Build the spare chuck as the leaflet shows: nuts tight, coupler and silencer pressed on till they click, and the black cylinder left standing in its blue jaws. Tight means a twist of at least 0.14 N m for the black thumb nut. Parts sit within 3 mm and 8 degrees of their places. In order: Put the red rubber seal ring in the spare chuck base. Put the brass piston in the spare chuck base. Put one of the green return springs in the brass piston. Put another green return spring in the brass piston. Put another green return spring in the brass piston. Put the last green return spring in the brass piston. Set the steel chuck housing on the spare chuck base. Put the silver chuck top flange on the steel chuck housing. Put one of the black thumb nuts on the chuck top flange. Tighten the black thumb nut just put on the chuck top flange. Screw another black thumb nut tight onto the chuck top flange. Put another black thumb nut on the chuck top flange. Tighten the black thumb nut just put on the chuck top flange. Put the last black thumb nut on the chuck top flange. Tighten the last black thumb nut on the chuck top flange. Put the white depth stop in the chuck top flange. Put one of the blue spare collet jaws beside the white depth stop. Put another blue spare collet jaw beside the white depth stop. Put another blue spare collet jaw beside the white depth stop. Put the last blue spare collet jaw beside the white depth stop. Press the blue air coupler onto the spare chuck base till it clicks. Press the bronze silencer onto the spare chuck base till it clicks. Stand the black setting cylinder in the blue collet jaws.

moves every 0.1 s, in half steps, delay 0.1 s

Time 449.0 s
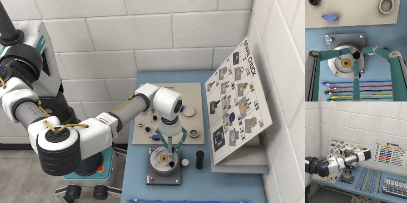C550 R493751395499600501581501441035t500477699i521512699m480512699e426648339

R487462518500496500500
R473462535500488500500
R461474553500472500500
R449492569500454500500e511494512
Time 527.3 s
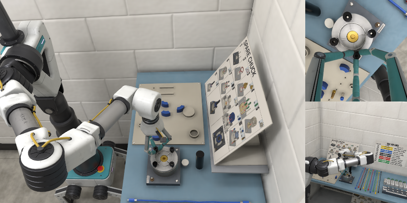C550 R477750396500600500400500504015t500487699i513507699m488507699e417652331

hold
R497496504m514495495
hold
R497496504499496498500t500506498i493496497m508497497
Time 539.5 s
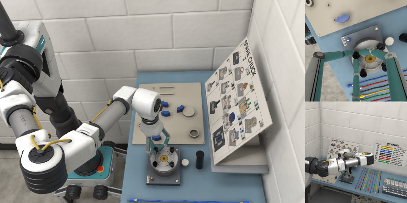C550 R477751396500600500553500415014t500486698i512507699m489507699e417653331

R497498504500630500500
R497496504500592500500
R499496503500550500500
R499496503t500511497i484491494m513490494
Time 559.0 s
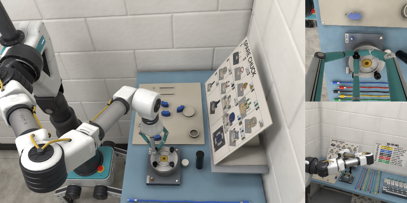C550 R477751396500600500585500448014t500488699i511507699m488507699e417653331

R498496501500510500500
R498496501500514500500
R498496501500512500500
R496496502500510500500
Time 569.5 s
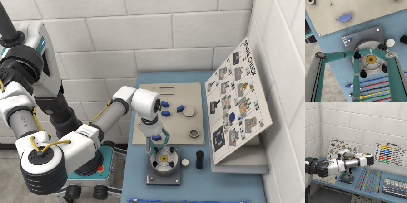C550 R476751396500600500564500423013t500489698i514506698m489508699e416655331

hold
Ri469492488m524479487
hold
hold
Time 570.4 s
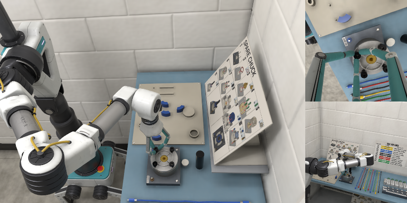C550 R476751396500600501562501422013t500489698i514506698m489507699e416655330

hold
Ri469494488
hold
R498498501500500500500
hold
Rt500521492i468495488m524478486
hold
R498498501500500500500
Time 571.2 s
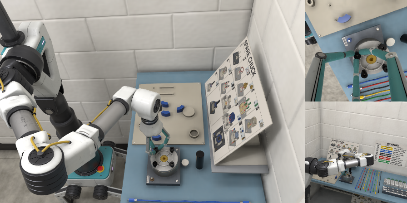C550 R476751396500600500562500422013t500490698i514507698m489507699e416655330

hold
hold
Ri469492487m522495491
Rt500519492m522499492
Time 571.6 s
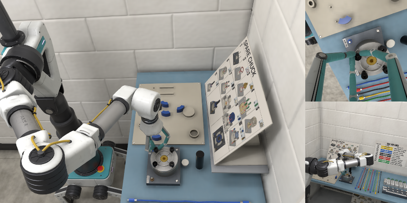C550 R476751397500600501563501422010t500492698i511510698m493492694e416655331

Rt500518492i473490488m521500492
hold
Rt500512495i481492493m513499495
Rt500502499i494498498m503501499
Rt500498500i500501500m498502500
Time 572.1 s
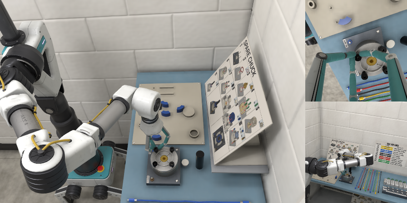C550 R477751398500600501563501422009t500493697i510510698m493492694e416656330

Rt500498500i501501500m496504501
Rt500498500i500502500
R497498499t500499499i500502499m498503500
Rt500494500i503503500m494507502
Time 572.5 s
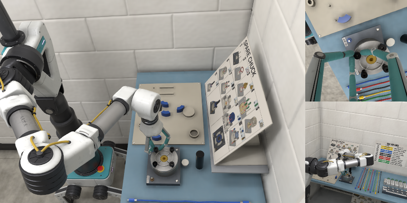C550 R476751396500600501562501422016t500487698i514511699m489494695e416656330

Rt500492501i506502500m493512503
Rt500492502i506501501m495512504
Rt500497501i502499500m498508502
Ri499498500m499504501
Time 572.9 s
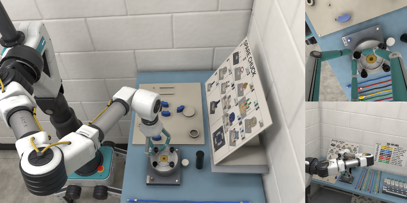C550 R476751396500600501562500422030t500479699i519513699m482506698e416655330

hold
R499494503
R501482502499502498500
R504470500
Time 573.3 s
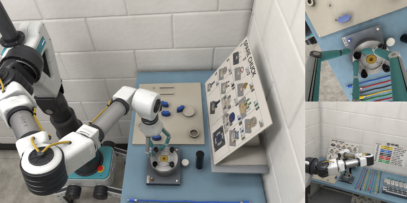C550 R476751396500600501562500422030t500478699i518511699m481510699e416655330

R513466491500498500500
R522472477500492500500
R539482458500484500500
R552490444498478501500
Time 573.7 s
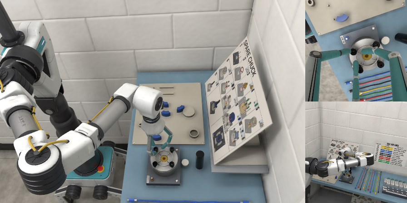C550 R479746394500600500564500423030t500478699i518511699m481510699e416654330

R559496436498474501500
R559498436498474501500
R548506446500478500500
R535512460499484498500e506506503
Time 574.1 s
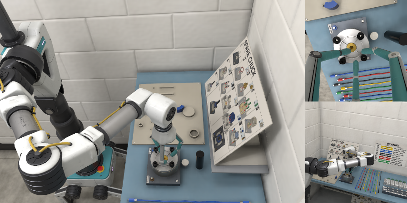C550 R489746383499600500574501433030t500478699i518511699m481510699e416654330

R520522478e506508503
R509526491e503508501
R500520500e503508501
hold
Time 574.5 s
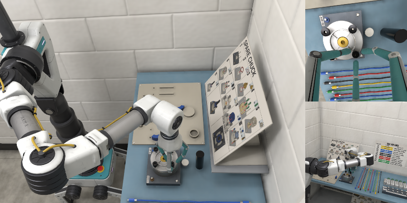C550 R493750379500600500578500437030t500478699i518511699m481510699e417655331

hold
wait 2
Rt500503500i498498500m502500500
R497498504t500504500i497498500m504499500
Rt500504500i497498500
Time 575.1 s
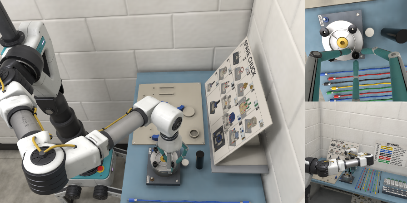C550 R493751379500600500578500437029t500479699i518511699m482510699e417656331

Rt500504500i497498500m503498500
Rt500504500i497498500m503498500
Rt500504500i497498500
R496496502500502500500t500499500i497498500m499500500
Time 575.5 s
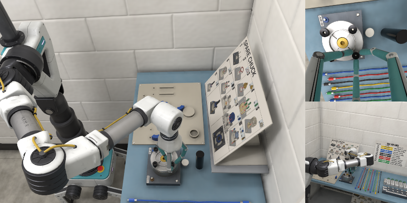C550 R493751379500600500578500437020t500484699i514509699m486509699e417656331

Rt500499500i497498500
R496496502500506500500t500504499i497498499m504497499
R497498504500512500500t500512496i488493495m514492495
R497498504500516500500t500512496i487493494
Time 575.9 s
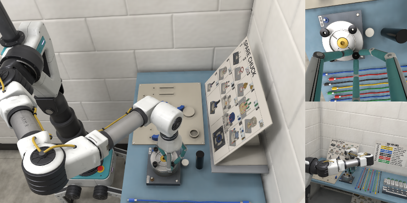C550 R493751379500600500577500436018t500485699i512507699m486508699e417656331

R499498503500516500500t500512496i484491493m515491494
R499496503500516500500t500514495i481490492m518489492
R498496501500516500500t500515495i480489492m520488492
R499498503500518500500t500516494i479489491
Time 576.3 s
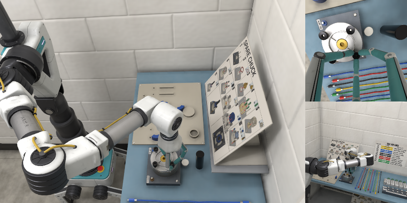C550 R492751379500600500571500429015t500487699i512506699m488508699e417656331

R499498503500518500500m520487491
R499498503500518500500t500517494i477490490
R499496503499516498500t500518493i475490489m521485490
R499496503499514498500t500520493i472489488m524483489
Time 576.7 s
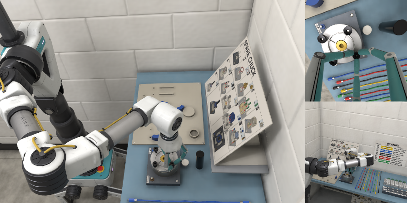C550 R492751379500600500563500422014t500487698i512505699m489509698e417656331

R499496503500510500500t500522491i470488486m525481487
R498498501500508500500t500521492
R498498501500506500500i470489487m525480487
R498496501500506500500i470490487
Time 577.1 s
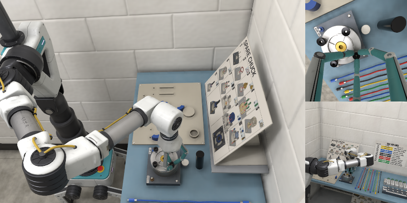C550 R493751379500600500558500418014t500488698i512505698m489509698e417656331

R498496501500506500500
R498498501500510500500
R498498501500512500500i469491487m525479487
R498498501500512500500
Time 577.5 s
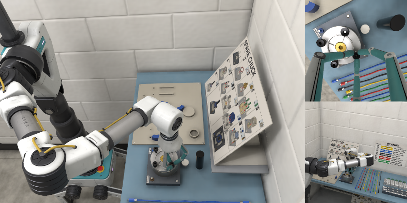C550 R493751379500600500555500416014t500488698i512504698m489509698e417656331

R498498501500510500500
R498498501499508498500i468493487m524477487
R498498501499506498500
R496498502500506500500
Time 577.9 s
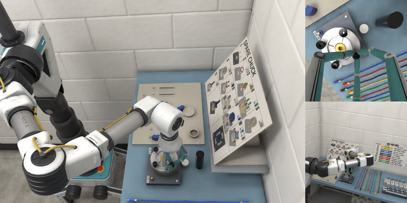C550 R493751379500600500549500413013t500488698i512504698m489509698e417656331

R498498501500500500500i468495487m523476486
hold
hold
hold
